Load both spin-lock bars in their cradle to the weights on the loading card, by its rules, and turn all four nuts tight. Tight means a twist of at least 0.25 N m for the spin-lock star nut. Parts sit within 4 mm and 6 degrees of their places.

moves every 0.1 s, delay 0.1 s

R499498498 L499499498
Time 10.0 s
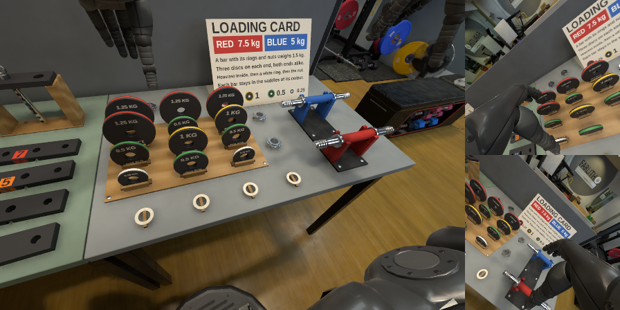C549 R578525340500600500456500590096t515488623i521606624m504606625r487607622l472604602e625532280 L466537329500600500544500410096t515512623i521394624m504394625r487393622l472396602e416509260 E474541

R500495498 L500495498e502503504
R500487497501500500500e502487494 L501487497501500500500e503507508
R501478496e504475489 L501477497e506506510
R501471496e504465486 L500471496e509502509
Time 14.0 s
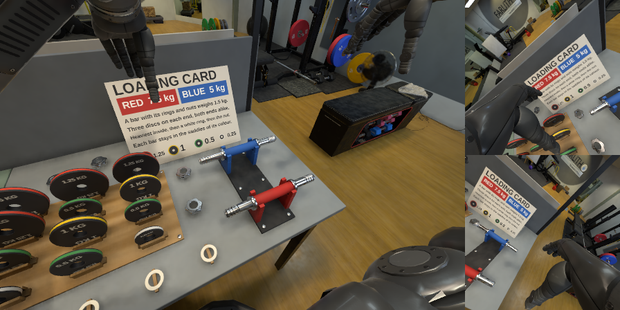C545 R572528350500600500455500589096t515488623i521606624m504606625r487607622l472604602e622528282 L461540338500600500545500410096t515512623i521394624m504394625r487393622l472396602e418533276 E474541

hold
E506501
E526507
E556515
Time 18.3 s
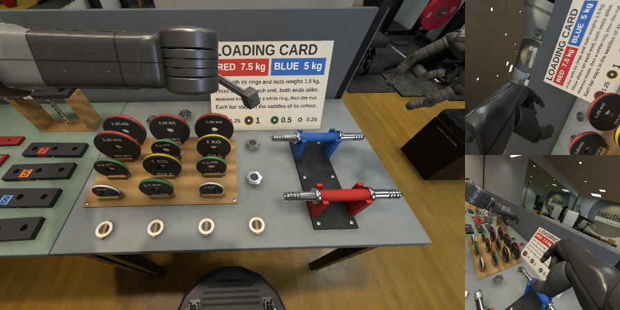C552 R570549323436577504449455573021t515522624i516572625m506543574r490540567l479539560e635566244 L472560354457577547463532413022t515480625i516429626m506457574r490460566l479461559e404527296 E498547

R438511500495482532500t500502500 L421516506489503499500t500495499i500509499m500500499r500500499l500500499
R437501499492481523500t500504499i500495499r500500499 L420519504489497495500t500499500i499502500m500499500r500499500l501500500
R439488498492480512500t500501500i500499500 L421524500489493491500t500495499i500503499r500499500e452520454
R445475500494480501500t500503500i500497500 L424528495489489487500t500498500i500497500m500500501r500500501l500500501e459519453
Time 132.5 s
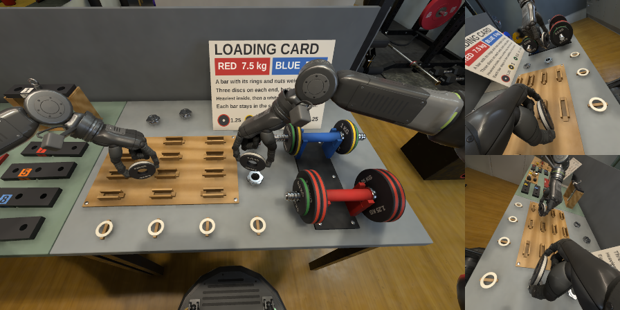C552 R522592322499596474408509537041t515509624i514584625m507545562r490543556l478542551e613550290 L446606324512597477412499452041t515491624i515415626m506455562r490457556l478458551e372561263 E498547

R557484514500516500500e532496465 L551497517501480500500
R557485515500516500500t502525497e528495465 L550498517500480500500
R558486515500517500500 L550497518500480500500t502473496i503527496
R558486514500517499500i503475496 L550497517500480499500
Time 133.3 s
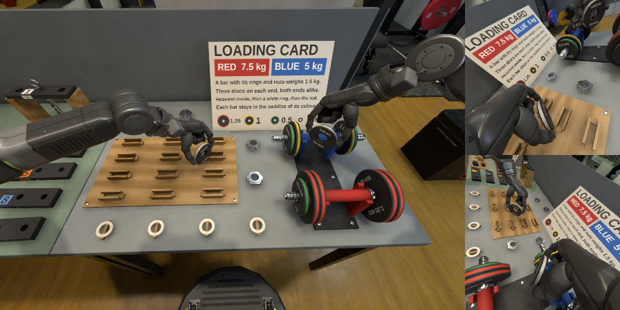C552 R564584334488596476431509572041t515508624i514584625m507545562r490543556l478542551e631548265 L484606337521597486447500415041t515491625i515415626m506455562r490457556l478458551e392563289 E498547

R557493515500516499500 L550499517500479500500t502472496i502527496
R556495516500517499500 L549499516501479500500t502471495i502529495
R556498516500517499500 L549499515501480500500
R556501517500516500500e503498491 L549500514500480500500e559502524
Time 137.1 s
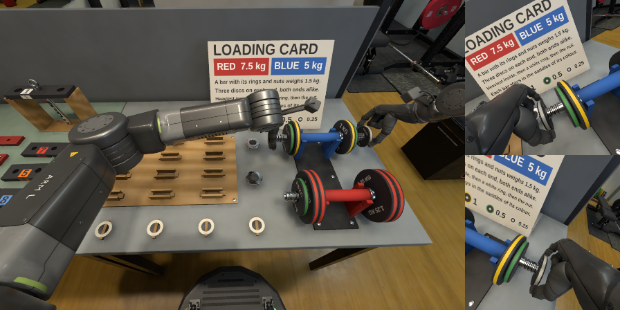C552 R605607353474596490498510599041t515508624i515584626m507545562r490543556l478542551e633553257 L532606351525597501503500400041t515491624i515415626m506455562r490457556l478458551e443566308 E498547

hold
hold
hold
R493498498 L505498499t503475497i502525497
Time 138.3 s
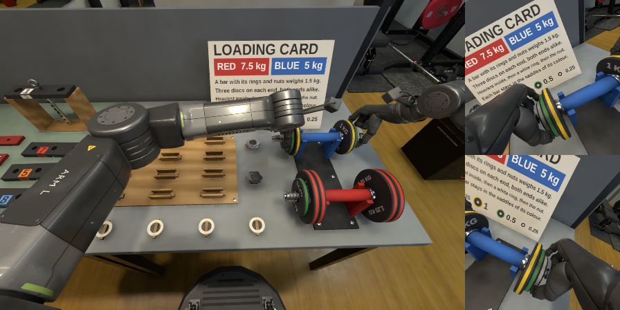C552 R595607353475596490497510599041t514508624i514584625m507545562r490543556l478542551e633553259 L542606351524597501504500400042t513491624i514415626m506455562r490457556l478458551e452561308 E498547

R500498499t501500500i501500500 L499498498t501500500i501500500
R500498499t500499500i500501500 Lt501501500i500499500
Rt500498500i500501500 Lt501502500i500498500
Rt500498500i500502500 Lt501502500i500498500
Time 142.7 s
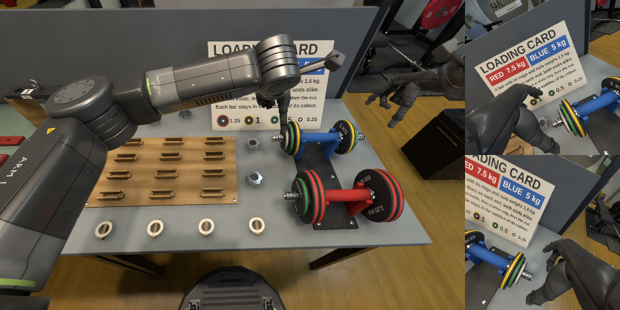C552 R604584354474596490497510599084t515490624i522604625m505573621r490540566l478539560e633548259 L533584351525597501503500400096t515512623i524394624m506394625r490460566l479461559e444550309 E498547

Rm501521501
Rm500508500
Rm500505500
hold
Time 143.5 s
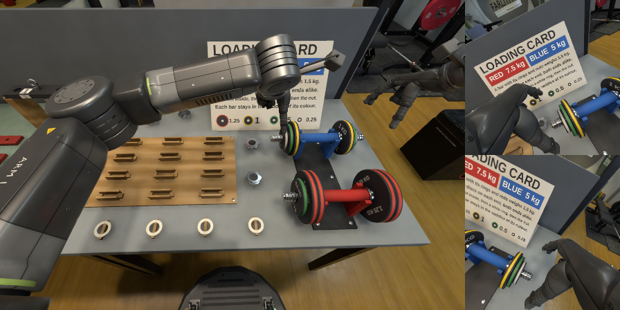C552 R605583354475596490497510599096t515488623i524605624m506606625r490540566l478539560e635548259 L534583351525597501503500400096t515512623i524394624m506394625r490460566l479461559e447550309 E498547

B499454499
B499449498
B499450499
B499456499
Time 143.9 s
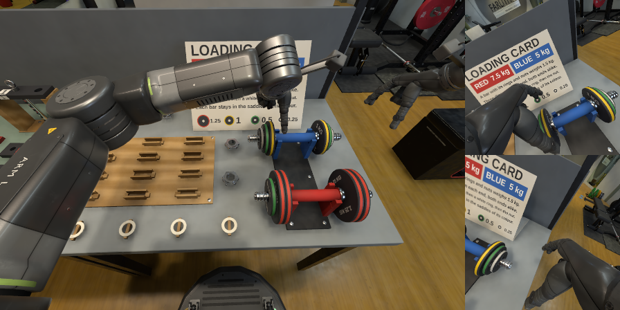C552 R604584354474596490497510599096t515488623i524605624m506606625r490540566l478539560e629548259 L533584351524597501503500400096t515512623i524394624m506394625r490460566l479461559e441550309 E498547

B499465500
B499477500
B500490500
hold
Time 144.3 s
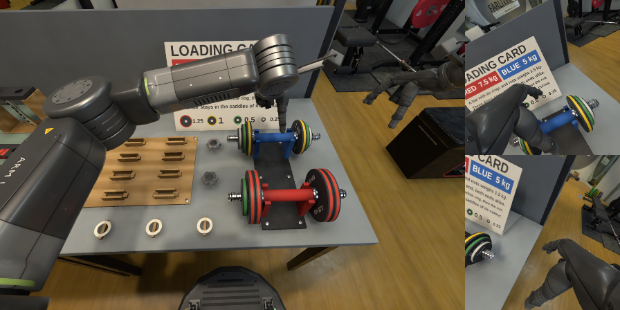C552 R603584354474596490497510599096t515488623i524605624m506606625r490540566l478539560e631547259 L532584351524597501503500400096t515512623i524394624m506394625r490460566l479461559e442550309 E498547

L497499499
R499499499
hold
hold
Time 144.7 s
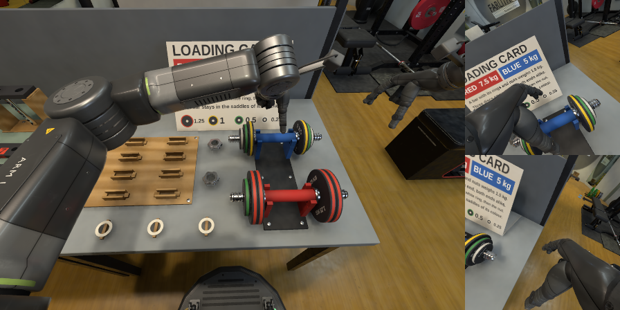C552 R604584354475596490497510599096t515488623i524605624m506606625r490540566l478539560e633548259 L533584351525597501503500400096t515512623i524394624m506394625r490460566l479461559e445550309 E498547

hold
hold
hold
hold
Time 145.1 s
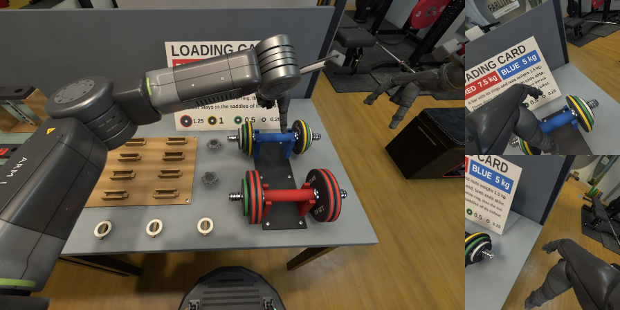C552 R604584354475596490497510599096t515488623i524605624m506606625r490540566l478539560e633548259 L533584351525597501503500400096t515512623i524394624m506394625r490460566l479461559e444550309 E498547

hold
hold
hold
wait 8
R493494497500499500500t500509501i500492501m500495500 L492497496500501500500t500490502i500504501m500504500
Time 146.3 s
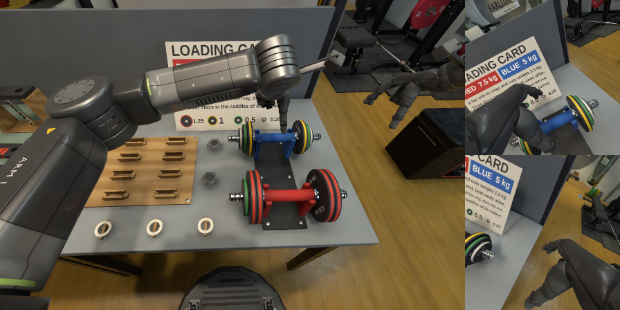C552 R604584354474596490497510599096t515488623i524605624m506606625r490540566l478539560e633548259 L533584351525597501503500400096t515512623i524394624m506394625r490460566l479461559e444550309 E498547

R486489493501496499500t500514501i500487501m500490500 L484494493501503501500t500484502i500510501m500510500
R472482488502493499500t500515501i500486501m500488500 L468493487501506501500t500484501i500512501m500512500
R459478482502490499500t500513500i500488500m500488500 L454493481501509502500t500488500i500512500m500512500
R446478478502487499500t500506500i500490500m500488500 L442497476501511502500t500491500i500511500m500512500e438502489
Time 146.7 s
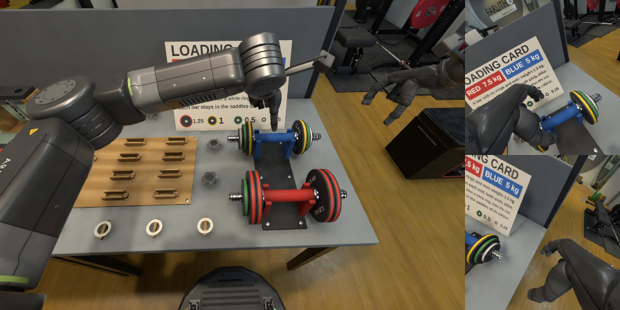C552 R595579350476597489489508599072t515504624i524589626m506594625r490540566l478539560e632547258 L522582347523597500496501400073t515495625i524407626m506406625r490460566l479461559e432550308 E498547

R439482474503486498500t500507500i500496500m500489500 L437501474501512503500t500497500i500505500m500507500e434503483
R437487473503486498500i500497500m500495500 L435505474501513503500t501489499i500503500r500500499e432506476
R437491472503486499500t500502500i500499500m500500499 L435508473501513503500t500499500i500502500m500502500r500499500e434508470
R437495473502485499500t500507500i500495500m500498500r500501499l501500499 L436509473501513503500t500498500r500499500e435508463
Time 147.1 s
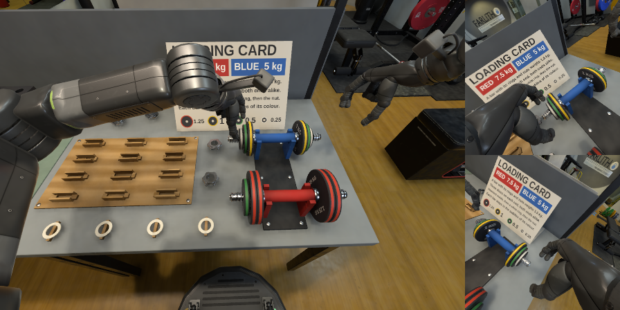C552 R571573340481598489470505595059t515510624i524584626m506585625r490540566l478539560e632545261 L498583337520598499479503402057t515486624i523414625m506414625r490460566l479461559e406552300 E498547

R435497473502485499500t500501500i500499500m500498500r500501501l501500500 L436510473501513503500t500492500i500506500m500507499r500500498l500500498e436507455
R434499473503485499500t500506500i500498500m500495500r500501499l500500499 L436510473501513503500t500501500i501500500m500501500r500501500l500500501
R435501472503486499500t500497500i500502500m500499500r500500501l500500501 L436511473501512503500t500504500i500501500m500501500l500500501
R436504472503486499500i500501500m500501500e481491531 L436513472501512503500r500500501
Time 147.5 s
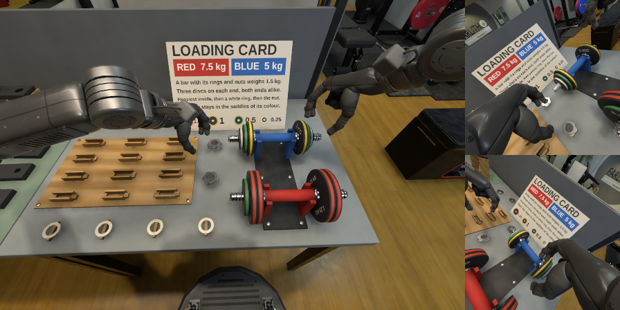C552 R546573330485598490452502588052t515514624i524582626m506581625r490541565l479539559e628544270 L473588327515599498463504407055t515486624i524416626m506417625r490460566l479461560e382555280 E498547

R436505472502486498500 L436513473501512503500t500503500
R437507473503485498500 L437513473501513503500i500501500
R437509472503485499500 L437513473501513503500
R438512473503486499500 L437513472501512503500
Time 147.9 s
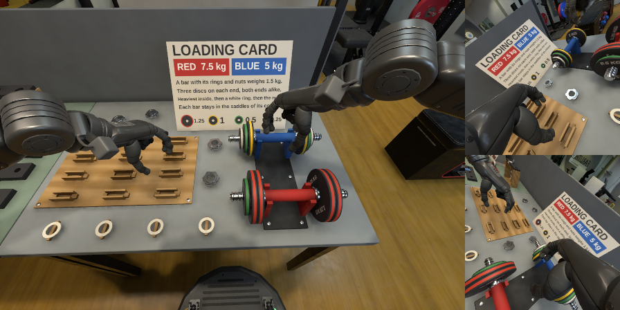C552 R518577318490599491434500575057t515511624i524582626m506583625r490540566l479539560e618541285 L445594315511599497446504416057t515489624i524417626m506417625r490460566l479461560e366554250 E498547

R438514473502486499500e455496542 L437514472501512503500
R439517474502486499500e451497540 L438514472501513503500
R440519474503486499500 L438515472501513503500
R441521474503486499500 L439515472502513503500
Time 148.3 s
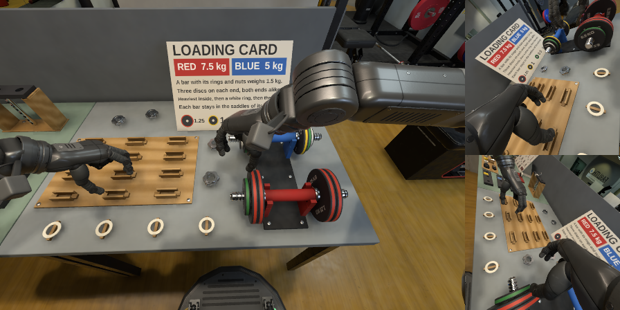C552 R494584307494600493420500561057t515511624i524582626m506583625r490540566l479539560e599539301 L420600303507600498432503426057t515489624i524417626m506417625r490460566l479461560e363548223 E498547

R441523474503485499500 L439516472502513503500e506489453
R443527475503485499500 L440516472502513504500e507494462
R445529476503486499500 L441516472501513504500
R446533476503486499500 L444518472501512503500
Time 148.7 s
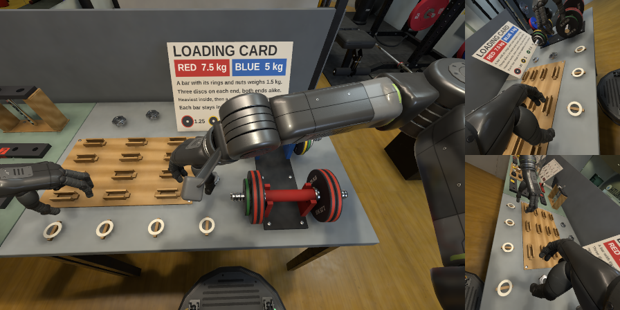C552 R474594299497600495411500545057t515511624i524582626m506583625r490540566l479539560e575544312 L399606294503600499422502437057t515489624i524417626m506417625r490460566l479461560e366545207 E498547

R448534478503486499500e440518509 L451516476501511502500
R452535480503487499500 L464513483501508502500
R459533482503488499500 L477508489500506502500
R470525487502491500500 L490503495500503502500
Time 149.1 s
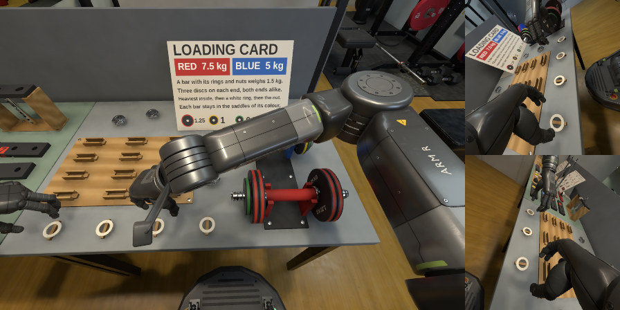C552 R453609290500600499404501527057t515511624i524582626m506583625r490540566l479539560e553551313 L382612286501600500415501447057t515489624i524417626m506417625r490460566l479461560e368544202 E498547

R482516493501495500500e479517497
R493507497e491513498
hold
hold
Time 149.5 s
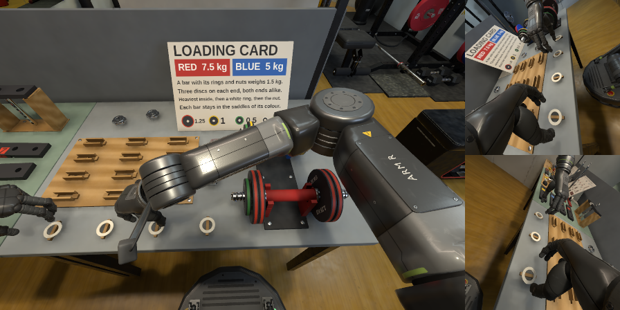C552 R450612288500600500403500524057t515511624i524582626m506583625r490540566l479539560e547556313 L382612286500600500415500447057t515489624i524417626m506417625r490460566l479461560e368544203 E498547

hold
R501499501500499500500
hold
L502499501
R501499500 L503499501
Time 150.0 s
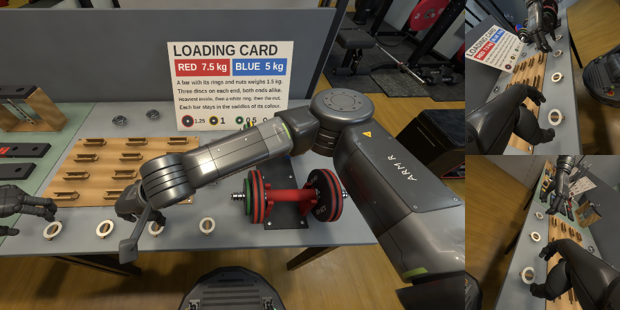C552 R450612289500600500403500523057t515511624i524582626m506583625r490540566l479539560e547556313 L382612286500600500415500447057t515489624i524417626m506417625r490460566l479461560e368544203 E498547

hold
hold
hold
R501506500 L501506501
R502514500 L502513501
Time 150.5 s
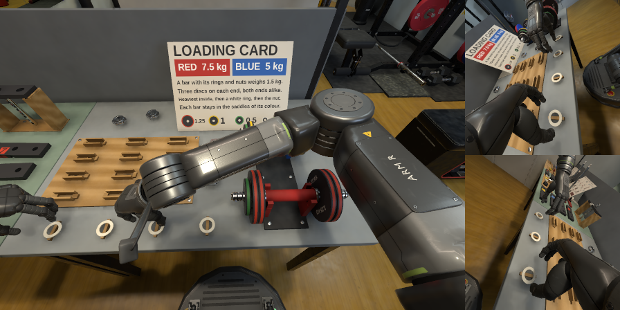C552 R450612289500600500403500523057t515511624i524582626m506583625r490540566l479539560e547557313 L383612286500600500415500447057t515489624i524417626m506417625r490460566l479461560e368544203 E498547

R503525500500500501500 L503524501
R503530501 L503528501
R502526501 L502525500
R502516501t500503500i500498500m500497500 L501515500t500497500i500503500m500503500
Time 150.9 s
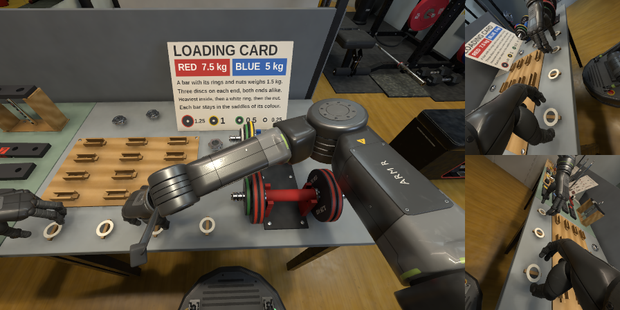C552 R450622289500600500403500523057t515511624i524582626m506583625r490540566l479539560e548564312 L383622287500600500415500447057t515489624i524417626m506417625r490460566l479461560e367545206 E498547

R501507501t500505500i500495500m500495500 L501506500t500495500i500505500m500505500
R501503500t500505500 L501502500i500505500m500505500
R501502500t500505500i500495500m500495500 L502501500t500496500i500505500m500505500
Rt500504500i500494500m500495500 L501501500t500496500i500505500m500505500
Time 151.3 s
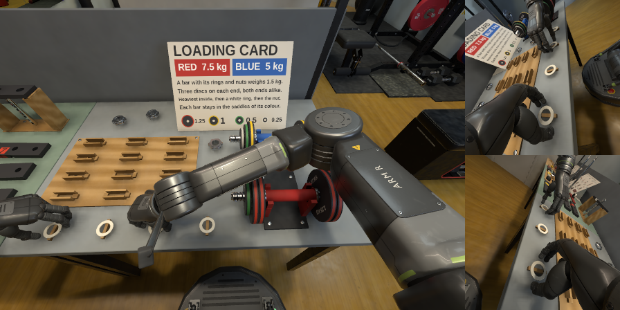C552 R450625289500600500403500523046t515516624i524577626m506578625r490540566l479539560e548566312 L383625287500600500415500447047t515484624i524423626m506422625r490460566l479461560e366545207 E498547

Rt500504500i500494500m500495500 Lt500496500i500505500m500505500
Rt499504500i500494500m500495500 Lt500496500i500505500m500505500
Rt499504500i500494500m500495500 Lt500496500i500505500m500505500
Rt500499500i500499500m500495500 Lt500496500i500506500m500505500
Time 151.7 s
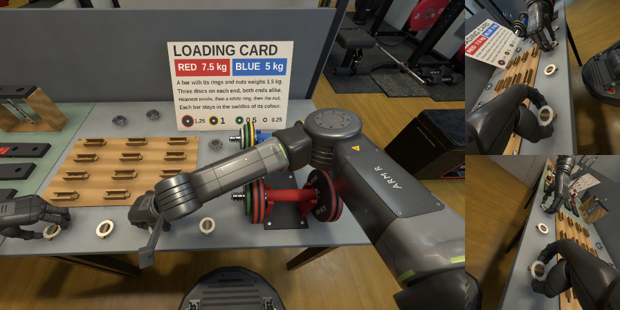C552 R450625289500600500403500523037t515519625i524572626m506572625r490540566l479539560e548566312 L383626287500600500415500447038t515481625i524428626m506428625r490460566l479461560e366545207 E498547

Rm500495500 Lt500501500i500503500m500501500
Rt501503500i500497500m501500500 Lt500495499i500502499m500501499l500500499
Rt500510499i500494499m500500499r500500498l500500498 Lt501491498i499502499m500502499r500500497l501500497
Rt500509499i500495499r500500497 Lm500503499
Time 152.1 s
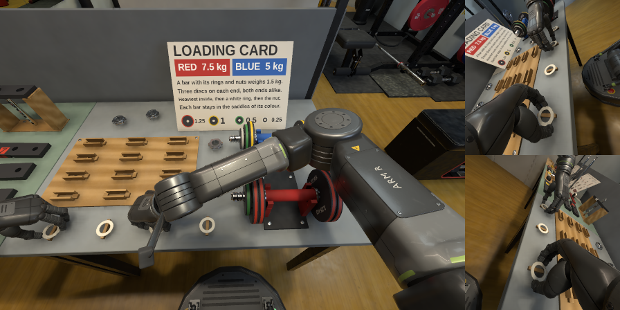C552 R450625289500600500403500523036t515518625i524570626m506570626r490540566l479539560e548566312 L383626287500600500415500447036t515481625i524430625m506429625r490460566l478461559e366545207 E498547

Rt500507499m500498499l501500497 Li499504499m500504499r500500497l501500497
Rm500497500r500500497 Li500505499r500500497l500500497
Ri499495499l501500497 Lt500493499r500500497
Rr500501498 Lr500500497l500500498
